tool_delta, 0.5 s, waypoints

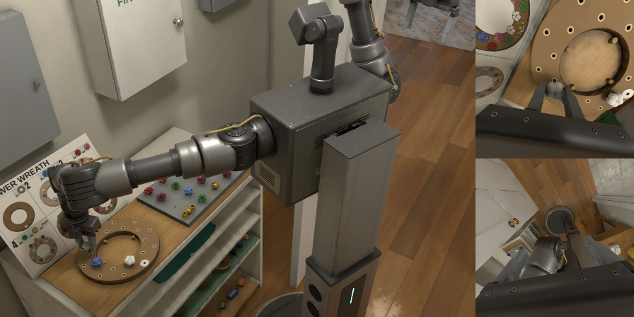R 524 545 1265, -10 99 -4, 61 3 -79, 110. L -512 1114 988, 0 100 0, 97 0 -24, 33. Base. Camera 2031, -2 62 79, 100 3 0

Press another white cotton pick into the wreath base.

R500500500 L501500509500500500467 B500500500
